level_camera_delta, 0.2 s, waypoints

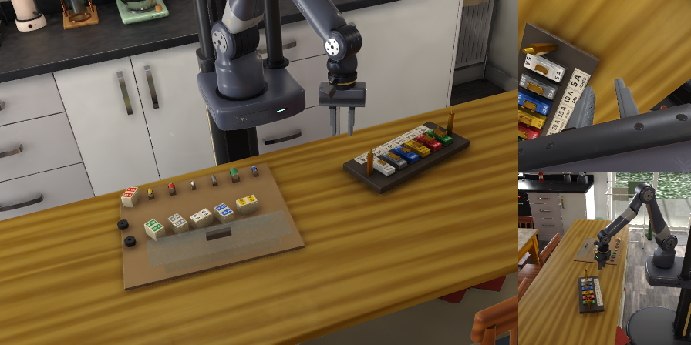R 144 720 1158, -2 99 -10, -98 0 21, 30. Base. Camera 823, -5 58 81, 100 9 0

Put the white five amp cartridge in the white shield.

R449501491501518500500 B500500500
